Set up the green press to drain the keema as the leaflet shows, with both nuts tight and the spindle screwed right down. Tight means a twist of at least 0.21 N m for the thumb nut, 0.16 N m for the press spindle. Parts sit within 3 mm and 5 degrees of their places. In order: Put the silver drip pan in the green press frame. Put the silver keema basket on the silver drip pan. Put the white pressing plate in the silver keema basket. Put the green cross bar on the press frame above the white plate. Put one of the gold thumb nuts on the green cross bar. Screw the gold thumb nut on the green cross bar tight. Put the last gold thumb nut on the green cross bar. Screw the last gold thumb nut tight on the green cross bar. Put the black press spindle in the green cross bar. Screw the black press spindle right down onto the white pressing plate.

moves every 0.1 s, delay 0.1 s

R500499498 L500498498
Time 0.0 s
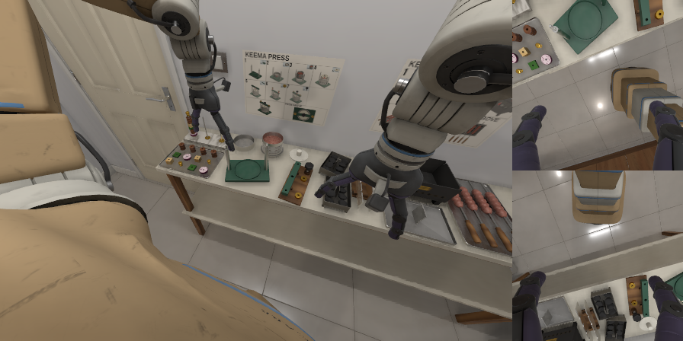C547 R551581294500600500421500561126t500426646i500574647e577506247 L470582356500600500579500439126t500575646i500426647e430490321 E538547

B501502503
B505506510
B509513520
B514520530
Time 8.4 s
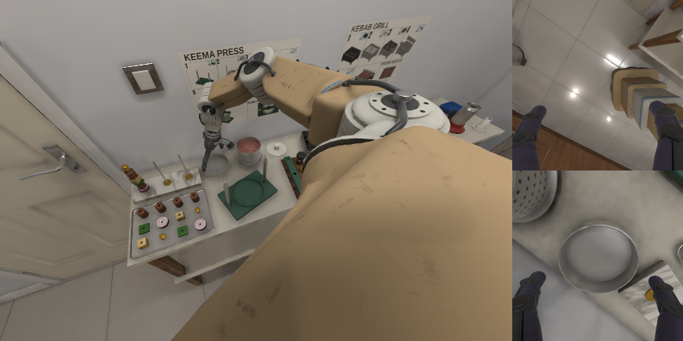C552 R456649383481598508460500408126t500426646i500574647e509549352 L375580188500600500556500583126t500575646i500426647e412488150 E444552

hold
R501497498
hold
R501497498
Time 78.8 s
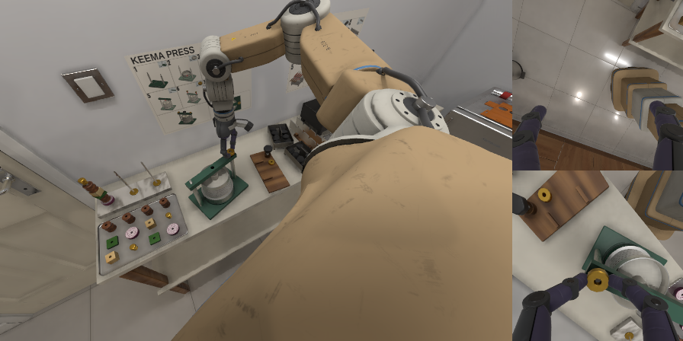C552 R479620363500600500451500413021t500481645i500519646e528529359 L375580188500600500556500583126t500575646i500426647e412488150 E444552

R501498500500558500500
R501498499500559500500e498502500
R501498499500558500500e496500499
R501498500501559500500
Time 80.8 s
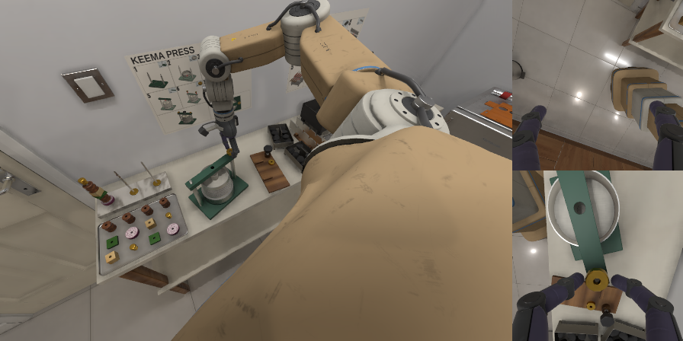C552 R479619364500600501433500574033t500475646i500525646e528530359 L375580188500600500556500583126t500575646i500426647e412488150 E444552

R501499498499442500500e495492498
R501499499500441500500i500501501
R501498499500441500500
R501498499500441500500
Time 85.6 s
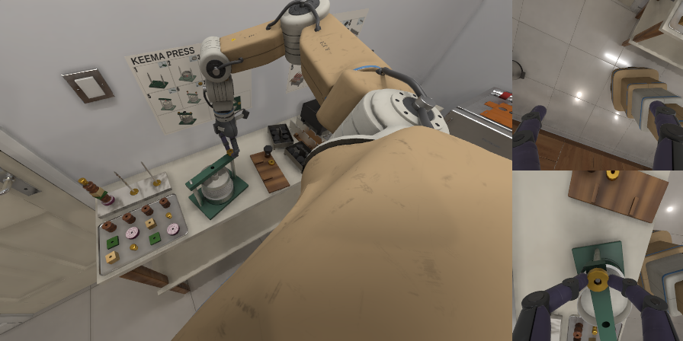C552 R479620364500600500540500409020t500481645i500518645e528530359 L375580188500600500556500583126t500575646i500426647e412488150 E444552

R501498499500557500500
R501498500500556500500
R501498500500556500500e496499499
R501498499501555500500
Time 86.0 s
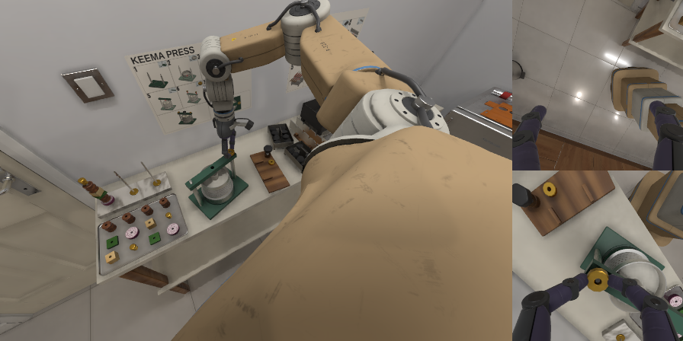C552 R479620363500600500460500408020t500481645i500519645e528530359 L375580188500600500556500583126t500575646i500426647e412488150 E444552

R501498499501555500500e496500499
R501498500500556500500e496499499
R501498500500554500500
R501498499501545500500e498501500
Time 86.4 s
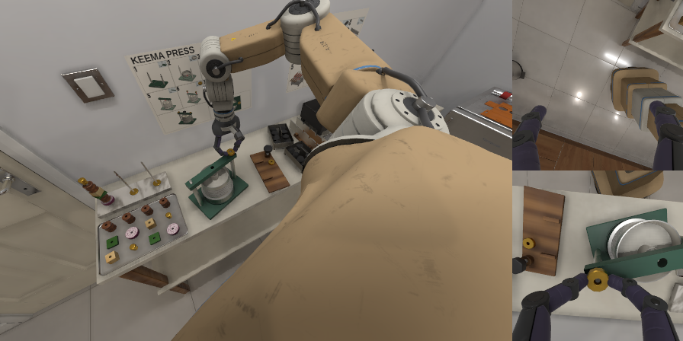C552 R479620363500600500406500465020t500481645i500518645e528530359 L375580188500600500556500583126t500575646i500426647e412488150 E444552

R501498499501535500500
R501498500500530500500
R501498500500529500500e497497499
R501498499500529500500
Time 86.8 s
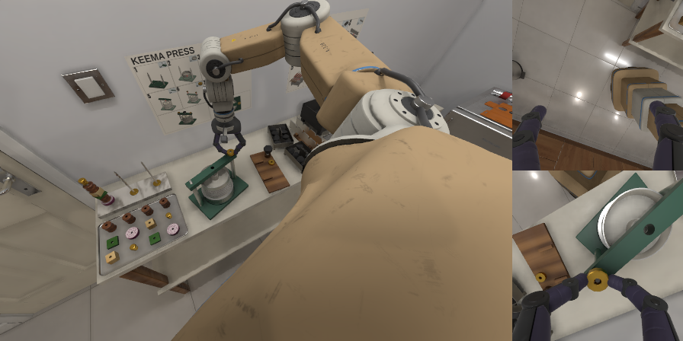C552 R479620363500600500401500511021t500481645i500518645e528530359 L375580188500600500556500583126t500575646i500426647e412488150 E444552

R501498499500527500500e497497499
R501498500500518500500
hold
hold
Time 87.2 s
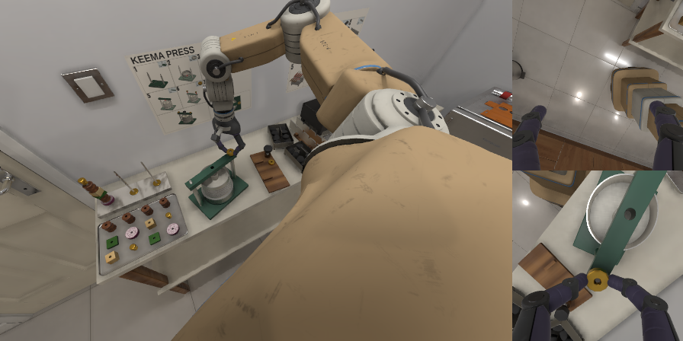C552 R479620363500600500406500535021t500481645i500519645e528529358 L375580188500600500556500583126t500575646i500426647e412488150 E444552

hold
Rt500516493i500475489
R501498499500502500500t500499500i500499500
Rt500498500i500502500
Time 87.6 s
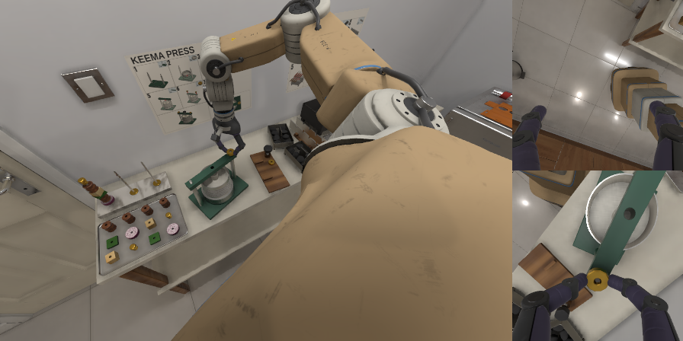C552 R479620364500600500407500535023t500479645i500519646e528529358 L375580188500600500556500583126t500575646i500426647e412488150 E444552

Rt500497500i500504500
hold
hold
R501494499i500501500
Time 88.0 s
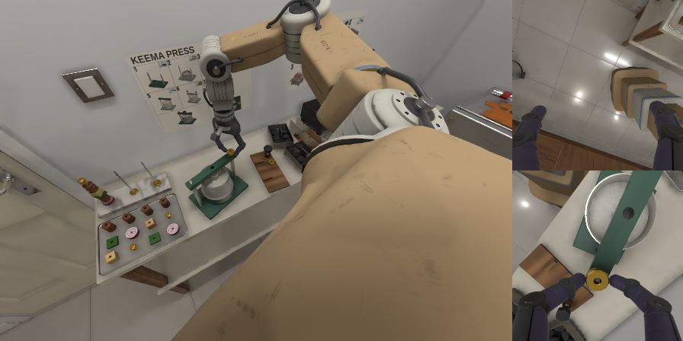C552 R479619363500600500407500537029t500476645i500523646e528529359 L375580188500600500556500583126t500575646i500426647e412488150 E444552

R501485499500499500500t500499500i500502500
R503477500500490500500t500498501i500503501e501486498
R506472502500475500500t500498501e504480497
R511477505500461500500
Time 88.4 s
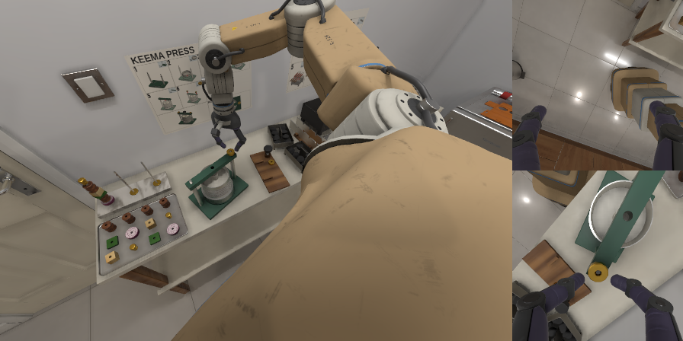C552 R480612364500600500402500521033t500475646i500525646e530524358 L375580188500600500556500583126t500575646i500426647e412488150 E444552

R518491508500452500500t500499500
R522505510500448500500t500499500i500501500
R524513512500448500500
R526516513500447500500e514503501
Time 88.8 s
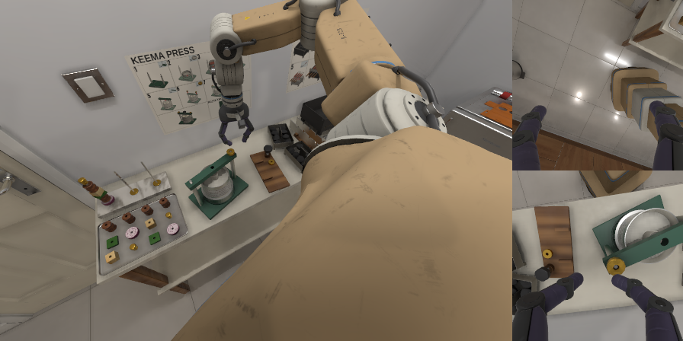C552 R488612368500600500413500451035t500474646i500526647e538524359 L375580188500600500556500583126t500575646i500426647e412488150 E444552

R527518513500447500500e515505501
R526518512500446500500t500499500i500501500e517511502
R525518512501447500500e516516502
R526519513501447500500e515516501
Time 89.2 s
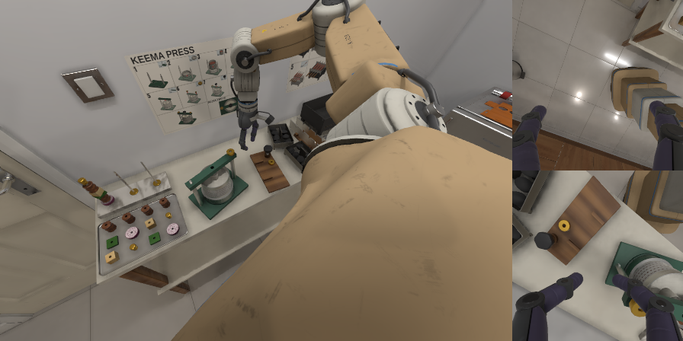C552 R499620374500600500472500404037t500473646i500527647e545528359 L375580188500600500556500583126t500575646i500426647e412488150 E444552

R527519513500447500500e516515500
R526519512500447500500e515515500
R525518512501448501500e513515499
R525520512501446501500e513515499
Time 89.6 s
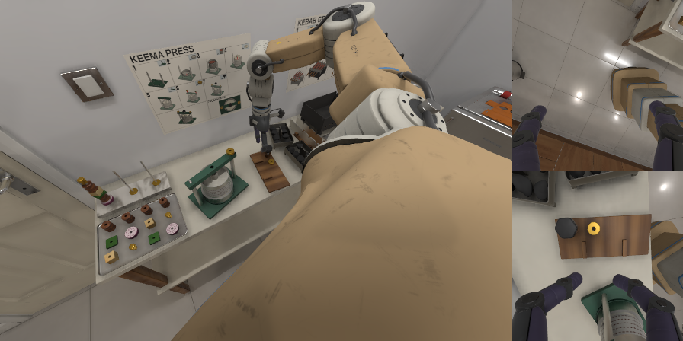C552 R510629380500600499547500412037t500473646i500527647e552534359 L374580188500600500556500583126t500575646i500426647e412488150 E444552

R524522511501447500500e509515499
R522526510501447500500t500499500i500501500e505515499 Le499502502
R519531509501447501500e501514499
R515531506501454501500e497514501
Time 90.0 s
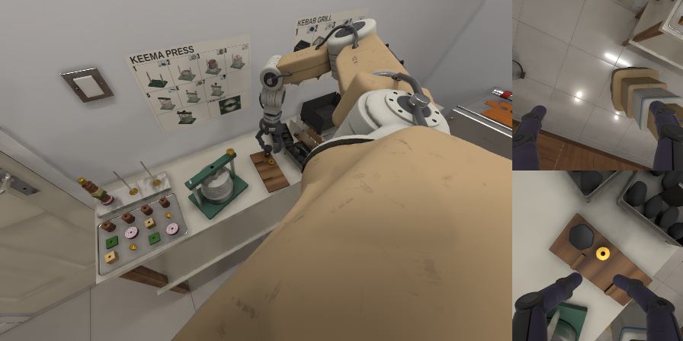C552 R519641385500600499595500469039t500472646i500527647e555540358 L374580188500600500556500583126t500575646i500426647e411488150 E444552

R508525503501467500500
R503517500501480500500
hold
hold
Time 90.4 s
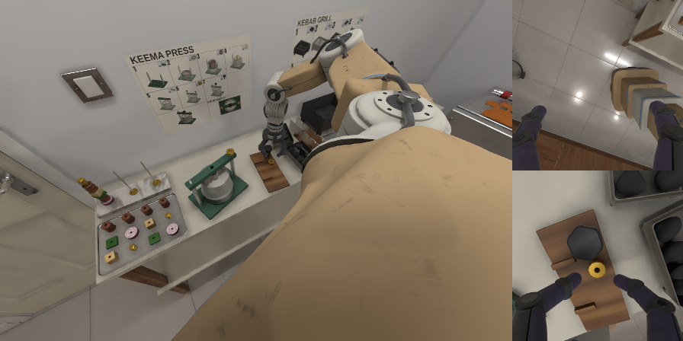C552 R521649386500600500600500501039t500472646i500528647e553543358 L374580188500600500556500583126t500575646i500426647e412488150 E444552

hold
hold
hold
hold
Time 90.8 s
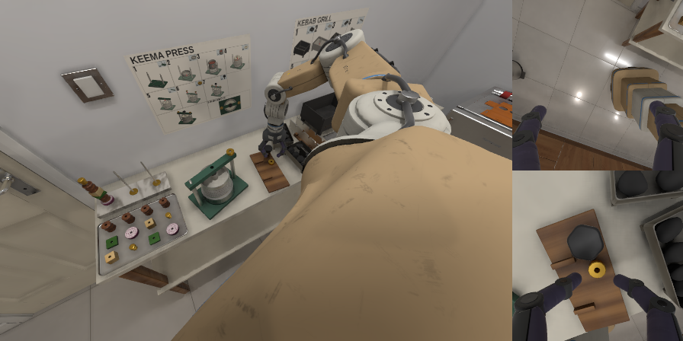C552 R521649386500600500600500501039t500472646i500528647e553543358 L374580188500600500556500583126t500575646i500426647e411488150 E444552

hold
hold
R500503497500501500500
R500509496500503500500
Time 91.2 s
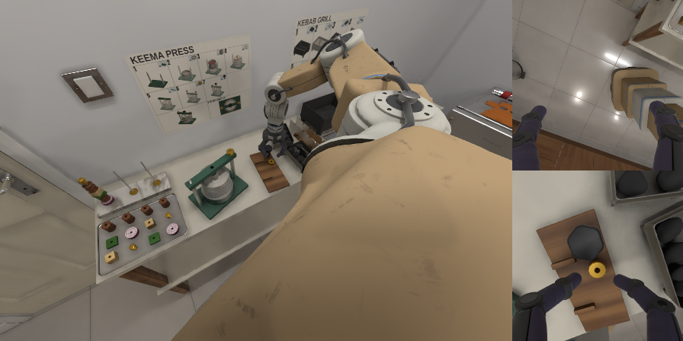C552 R520649385500600500600500500039t500472646i500528647e553543358 L374580188500600500556500583126t500575646i500426647e412488150 E444552

R500516497
R500519498500502500500
R500517498
R500512498
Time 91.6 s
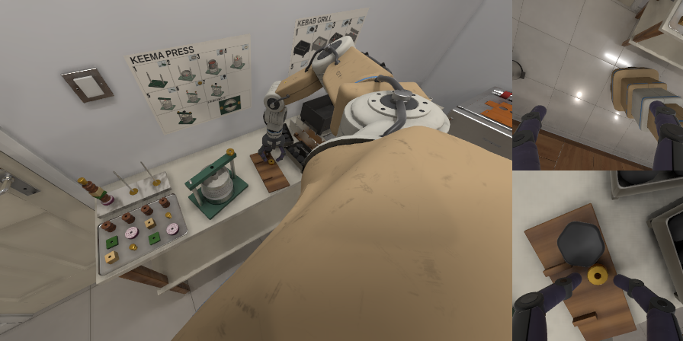C552 R520657385500600500600500497039t500472646i500528647e549547359 L374580188500600500556500583126t500575646i500426647e412488150 E444552

R500505499
R500501499
hold
Rt500506500i500494500
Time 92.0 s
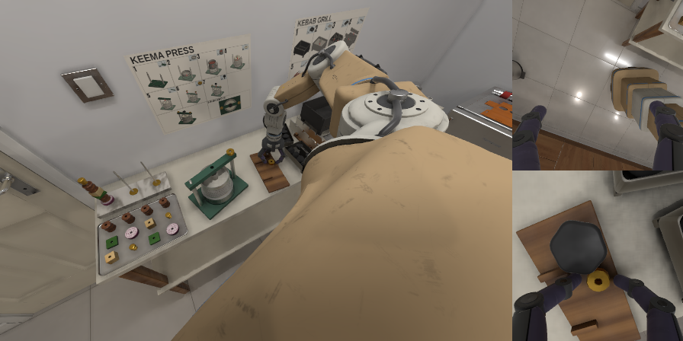C552 R520659385500600500600500497039t500472646i500528647e549548359 L375579188500600500556500583126t500575646i500426647e412488150 E444552

R501498499t500503499i500496499
Rt500509497i500486496
Rt500505500i500495500
Rt500502501i500497501
